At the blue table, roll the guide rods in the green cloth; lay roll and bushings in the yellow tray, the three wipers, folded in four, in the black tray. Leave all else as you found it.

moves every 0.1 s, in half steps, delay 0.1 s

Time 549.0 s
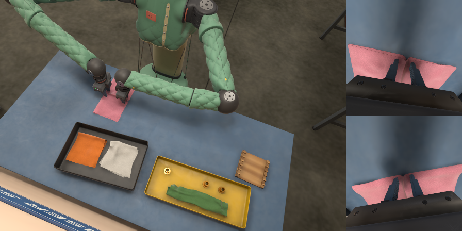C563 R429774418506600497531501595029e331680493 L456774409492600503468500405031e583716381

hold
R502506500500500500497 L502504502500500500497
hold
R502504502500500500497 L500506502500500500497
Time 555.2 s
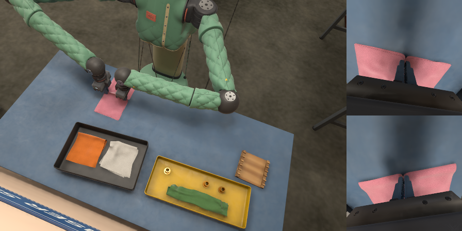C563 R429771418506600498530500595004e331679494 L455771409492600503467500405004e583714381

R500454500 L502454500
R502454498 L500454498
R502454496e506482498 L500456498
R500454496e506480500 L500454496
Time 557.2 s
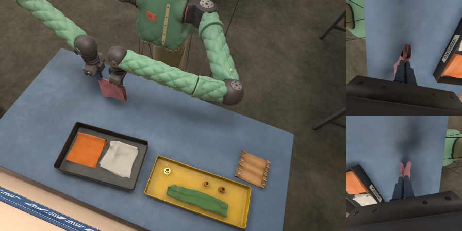C563 R428735414506600498530500595004e333664500 L454735405492600503467500405004e581696381

hold
hold
hold
hold
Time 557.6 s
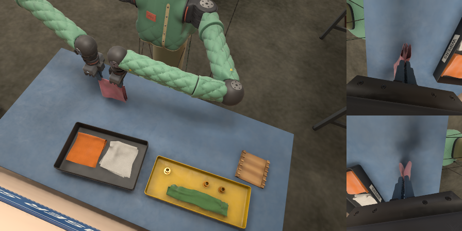C563 R428735414506600498530500595004e333664500 L454735405492600503467500405004e581696381

hold
hold
hold
hold
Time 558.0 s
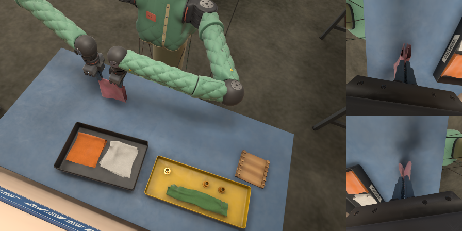C563 R428735414506600498530500595004e333664500 L454735405492600503467500405004e581696381

hold
hold
hold
hold
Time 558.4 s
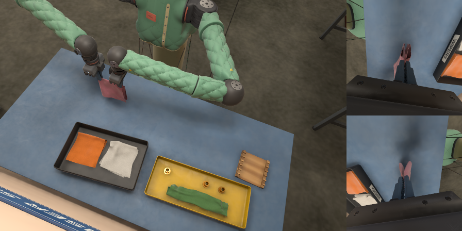C563 R428735414506600498530500595004e333664500 L454735405492600503467500405004e581696381

hold
hold
hold
hold
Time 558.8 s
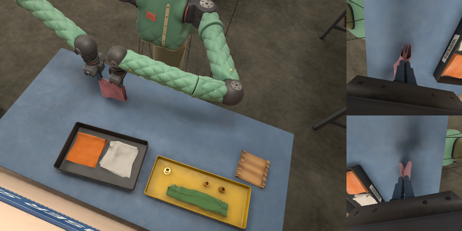C563 R428735414506600498530500595004e333664500 L454735405492600503467500405004e581696381

R502494498 L502494498
R502490494 L502490494
R504482488 L504484488498498500500
R504476482 L504478482
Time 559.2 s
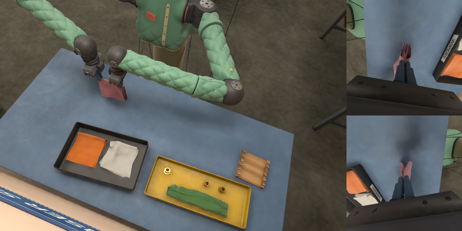C563 R428734413506600498530500595004e333663500 L454734404492600503467500405004e581695381

R504472472e516490474 L504472472e504490502
R506470464500500500500e520488470 L506468464e506488500
R511470458 L509470458
R511472454 L511474454
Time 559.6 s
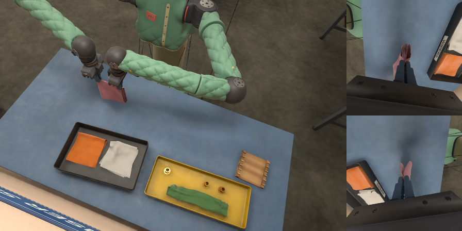C563 R429728406506600498530500595004e336660497 L455728397492600502468500405004e583692382

R513476448498498500500 L515476450
R515480446496498502500 L517480448498498502500
R519482446 L519482446496498502500
R521484444496498502500 L519484446496498502500
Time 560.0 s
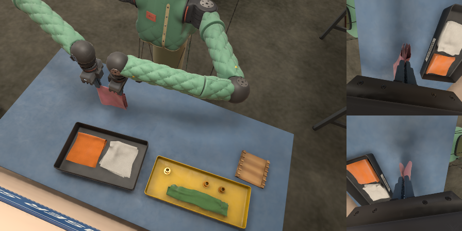C563 R431724395506600497529501596004e341659489 L458724386491600502469499405004e586691382

R519488444 L519488446496498500500e512498502
R515490444496498500500 L517492446496498500500
R515494444 L515492446
R513496444496500502500 L515496446496498502500
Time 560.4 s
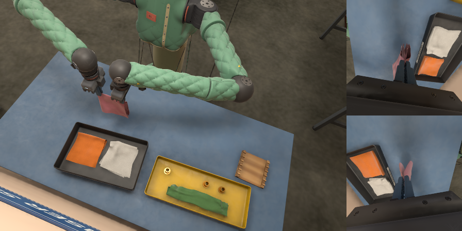C563 R435722383506600495528503596004e347658481 L461722374491600499470497405004e590690383

R513498444496498502500 L513496444
R513496444e537508452 L513496446496498500500
R511496442496498500500 L511496444496498500500
R511496444 L511498446
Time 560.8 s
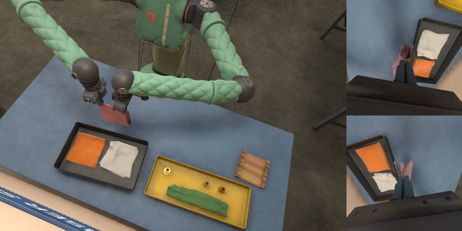C563 R438722370505600494527504596004e354658472 L464722362490600497471495404004e592691384

R509498444496498502500 L511498446498498502500
R509498442496498502500 L509496444496498502500e492502498
R509498444 L507496446496498500500
R505496446496498500500 L507496446496498500500
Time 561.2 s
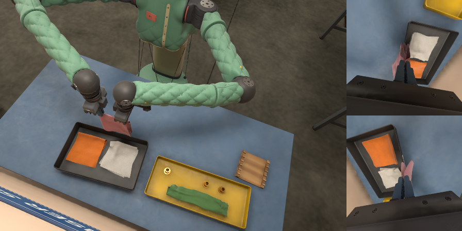C563 R440722357504600492525506597004e361659464 L467722349490599496472493404004e592691384

R503496446 L505496446496498502500
R503496444496498502500 L503496446496498502500
R501498442494500502500 L501496444496498500500
R501496440494500502500 L501498442494498500500
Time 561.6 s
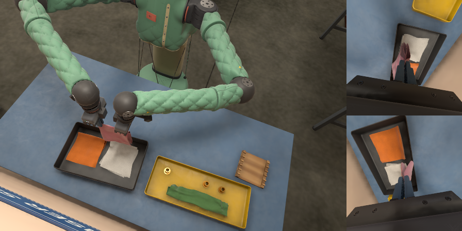C563 R441722344504599491524508597004e368661457 L468722337489599494474491404004e591692383

R499496442494498500500 L499498444e474504496
R501496444494498500500 L499498444494498502500e468500494
R497498442494500502500 L499494442494498502500
R497498444494500502500 L497496444494498502500
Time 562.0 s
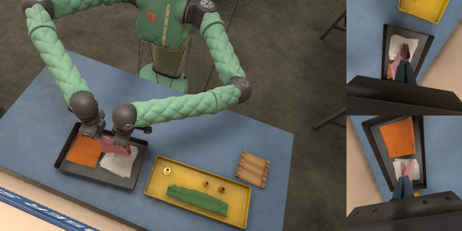C563 R442722331504599487523512597004e376663450 L468722324488599490475488404004e588691383

R495498444494498502500 L495498446
R491498446494498502500 L491500448494500500500
R487504446494500502500 L487502446494500500500
R485510446494500502500 L485508446494500502500e450510493
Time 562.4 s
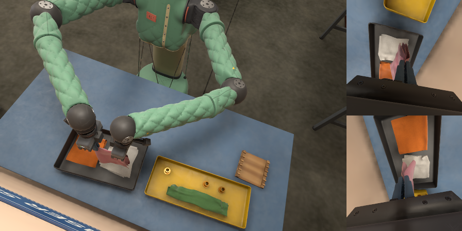C563 R440723318503599484522515596004e385666444 L467723311488598487475485404004e582691382

R485516452494500502500 L485516452494498502500e454508495
R489522460494500502500 L488522462494498502500e460514495
R490528474 L490526476e466526496
R494528488 L494528486496500500500
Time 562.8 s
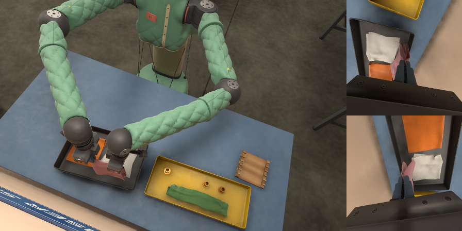C563 R438728307502598481522518596004e392671439 L465727301487598484476482405004e576692381

R498526496 L496530494
R498526498 L498526498
R498524500 L498520500
R498520502 L500518500
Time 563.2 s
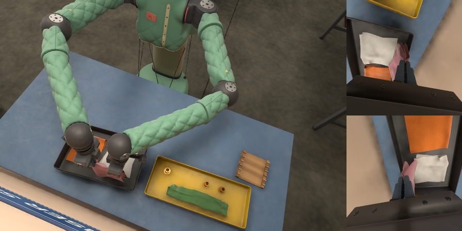C563 R437734306501598481522519596004e393675437 L464734299487598483476480405004e575696380

R498512502 L498512502
R498504502 L498506504
hold
hold
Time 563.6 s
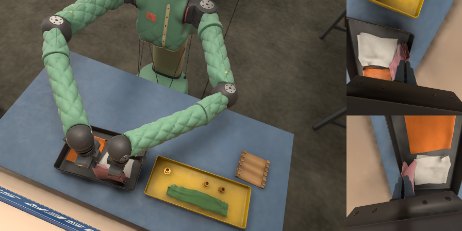C563 R437737305501598481522519596004e393677437 L464737299487598483476480405004e575698380

hold
L500496502
R498498504
R496498506 L498496504
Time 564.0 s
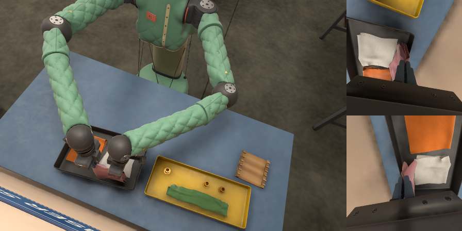C563 R437737305501598481522519596004e393677437 L464737299487598483476480405004e575698380

R496496506
hold
L498496502500500500500
hold
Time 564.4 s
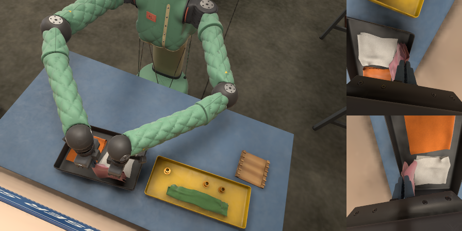C563 R437737306502598481522519596004e392677437 L464737299487598483476480405004e575698380

hold
hold
hold
hold
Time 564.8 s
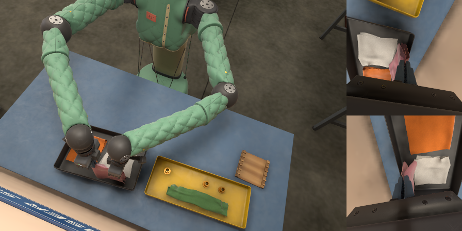C563 R437737306501598481522519596004e392677437 L464737299487598483476481405004e575698380

hold
hold
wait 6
R498500502 L498498502
R498504500 L498502500
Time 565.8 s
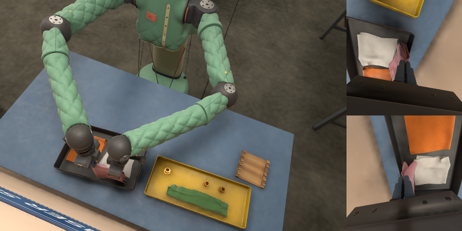C563 R437737306501598481522519596004e392677437 L464737299487598483476481405004e575698380

R498510500 L498510498
R498516500498500498500 L498516500500502500500
R500518506 L498516506
R502518514 L500516514
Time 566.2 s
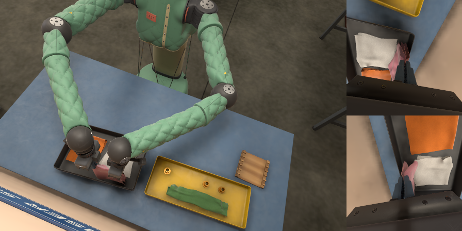C563 R437740305502598480522519596004e392678437 L463740298487598484475481405004e574699380

R506512522 L504512522e498510500
R506508528498500500500 L508508528e502510500
R508504530e496508502 L508504530498500502500
R506504530498500500500 L506506530
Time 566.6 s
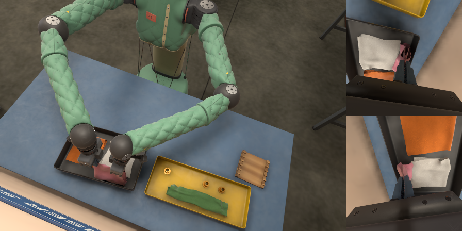C563 R438744309502598479522520596004e388679438 L465744302487598483475480405004e578700380

R508500530496500502500 L506500528496500500500
R506506530 L508506530
R504504528496500500500 L506506528496500500500
R506508526496500500500 L506508526496500502500
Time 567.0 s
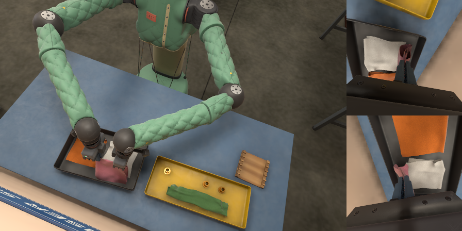C563 R439745315501597477522522595004e383676442 L466745308486597481475478406004e583701381

R506512524496500500500 L504512524
R506514522496500502500 L504514522496500502500
R504516522496500502500 L504516522
R504516524496500500500 L506516522496500502500
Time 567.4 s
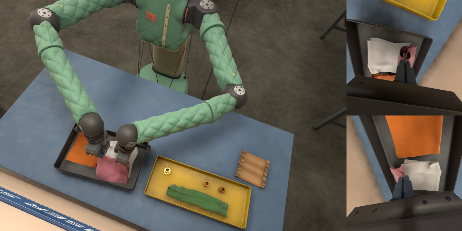C563 R441748320500597474522525594004e379675444 L467748313485596478476475406004e588703382

R504518524496500500500 L506518524496500500500
R504518522496500500500 L504516524496500500500
R506516522 L504516522
R506516522498500500500 L504516522498500502500
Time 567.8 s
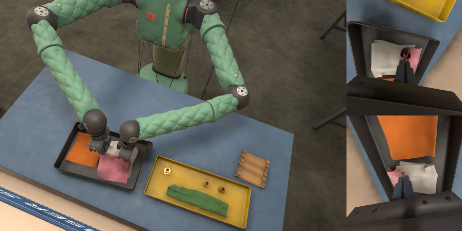C563 R442753324500596471522528593004e376675446 L468753317485596476476473407004e592705383

R506516522496500502500 L506516522496500502500
R504516524 L506516522
R504516524 L504516522498500500500
R504518522498500500500 L504518522498500500500
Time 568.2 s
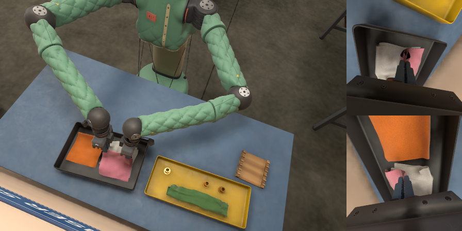C563 R443757328499595470521530593004e374676448 L469757321484595474476471407004e595707384

R504518520 L504518522498500500500
R504518520498500500500 L504518520498500500500e498512500
R504518520 L504518520e498512500
R504518520498500500500 L504518520498500500500e498514500
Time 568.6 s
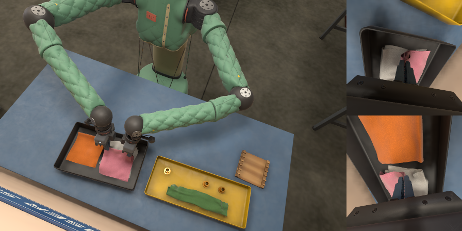C563 R444762332499595468522531593004e371677449 L470762325484595472476469408004e598709384

R504518520498500500500 L504518518
R502516518 L502516518
R502514514 L502512516
R502510510498500500500 L502510512498500500500
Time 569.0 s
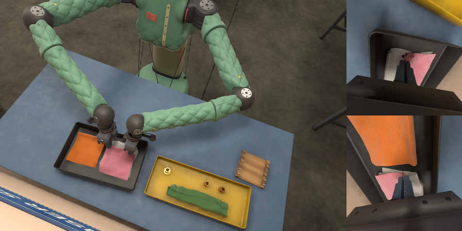C563 R445766336499595468521532592004e370678450 L471766329484595472476469408004e600711385

R502504508 L502506506
R500500506 L502502506
R500498504 L500498504
R500498504
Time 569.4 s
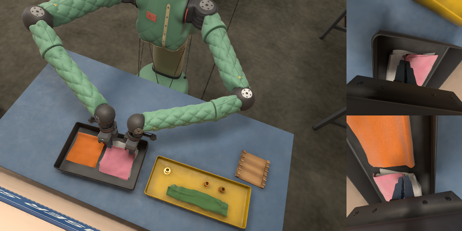C563 R445768337499594467521533592004e369678450 L472767330484594471476468408004e601712385

hold
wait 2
R500496504 L500496506
R500496508 L500498508
R502496510498500502500 L502498512498500500500
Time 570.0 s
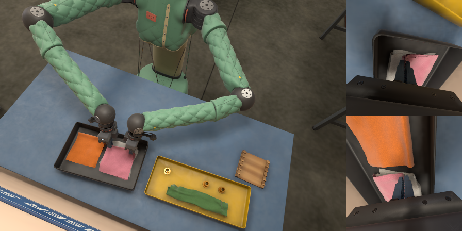C563 R445768337499594467521533592004e369678450 L472768330484594471476468408004e601712385

R502498512 L502498514496500502500
R502498512498500502500 L502496512
L502498508
R500496506
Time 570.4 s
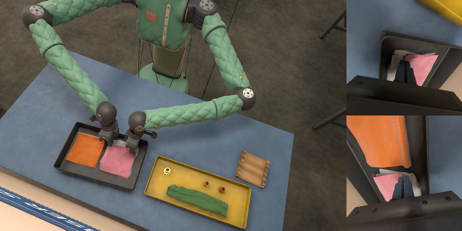C563 R446768339498594466521534592004e369678451 L472768332483594470477466409004e603712386

R500498504 L498498504
hold
hold
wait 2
R498496502500500500516 L500496502500500500517
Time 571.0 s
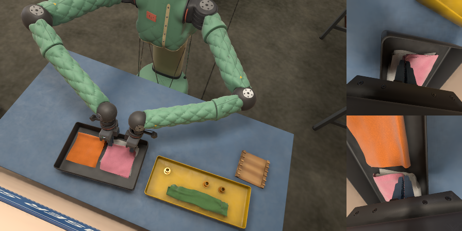C563 R446768339498594466521534592004e369678451 L472768332483594470477466409004e603713386

hold
hold
hold
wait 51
R500494504 L500492504
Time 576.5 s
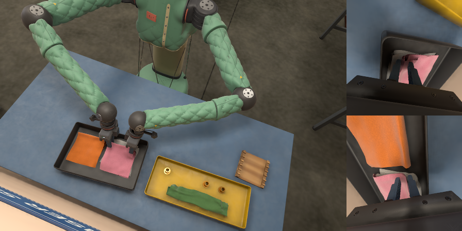C563 R445768339498594466521534592020e369678451 L472768332483594470477466409021e603713386

R498490506 L500490504
R498484508 L504484506
R496478512e502498500 L508478508
R494470514e500494502 L510468508
